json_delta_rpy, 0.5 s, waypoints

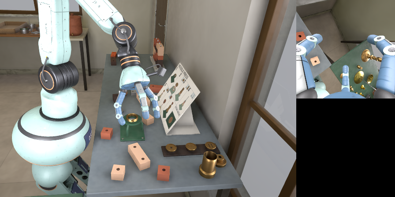R 291 -334 354, 17 -61 -78, -79 -55 26, 109, tips 0 -65 147, 53 31 147, -53 31 147. Base. Camera 236 -897 728, 11 87 -48, 99 -11 4

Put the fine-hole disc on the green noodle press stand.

{"arm": {"position": {"x": 92.2, "y": 74.9, "z": -80.1}, "rotation": {"roll": 14.7, "pitch": 3.0, "yaw": 17.6}, "grip": 0.61, "thumb": {"thumb_x": 0.0, "thumb_y": 6.4, "thumb_z": 1.0}, "index": {"index_x": -11.0, "index_y": -6.9, "index_z": 0.0}, "middle": {"middle_x": 12.8, "middle_y": -7.0, "middle_z": 0.0}}, "base": {"forward": -0.1, "left": 0.0, "turn_left": 0.0}}
